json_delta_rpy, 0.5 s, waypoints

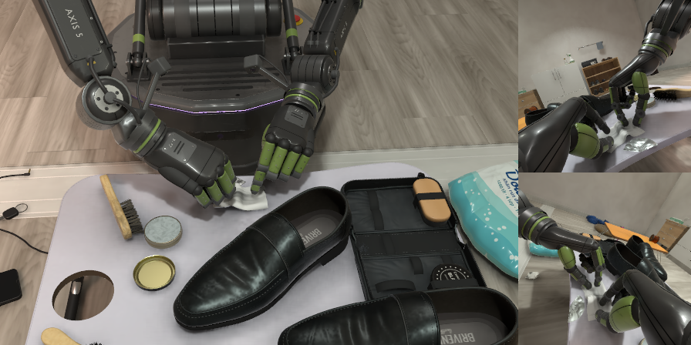R 528 -1 280, -16 30 -94, 54 82 17, 0, tips 15 36 124, 16 58 126, 6 44 74, -10 40 66, -21 39 60. L 519 57 280, 47 -44 -77, -83 8 -55, 0, tips 15 -37 125, 16 -56 126, 6 -44 75, -10 -40 66, -22 -39 60. Camera 1152 13 883, -74 5 -67, 7 100 0

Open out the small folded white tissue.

{"right": {"position": {"x": -6.2, "y": -4.2, "z": 4.0}, "rotation": {"roll": -9.3, "pitch": -4.5, "yaw": 5.6}, "grip": 0.10, "thumb": {"thumb_x": 0.1, "thumb_y": -6.5, "thumb_z": 0.0}, "index": {"index_x": -1.6, "index_y": 7.4, "index_z": -0.8}, "middle": {"middle_x": 0.0, "middle_y": 0.2, "middle_z": -0.4}, "ring": {"ring_x": 0.1, "ring_y": -0.4, "ring_z": -0.1}, "little": {"little_x": 0.0, "little_y": 0.2, "little_z": -0.5}}, "left": {"position": {"x": -14.6, "y": 26.3, "z": 11.3}, "rotation": {"roll": 0.3, "pitch": 0.1, "yaw": 0.0}, "grip": 0.01, "thumb": {"thumb_x": -0.4, "thumb_y": -0.1, "thumb_z": 0.3}, "index": {"index_x": -0.1, "index_y": -1.2, "index_z": 0.3}, "middle": {"middle_x": -0.3, "middle_y": -0.2, "middle_z": -0.7}, "ring": {"ring_x": -0.1, "ring_y": -0.1, "ring_z": 0.2}, "little": {"little_x": 0.2, "little_y": 0.0, "little_z": 0.3}}}
